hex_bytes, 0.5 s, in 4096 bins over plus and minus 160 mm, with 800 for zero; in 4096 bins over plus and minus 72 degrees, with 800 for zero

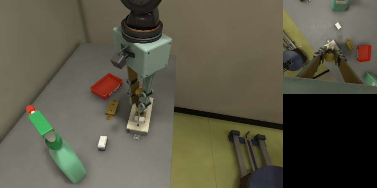R 13 420 351, 1 100 0, -64 0 76, 31. Base. Camera 631, 4 74 67, 100 -5 0

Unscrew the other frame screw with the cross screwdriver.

7F17DD7FF7F2802339FFB800800800
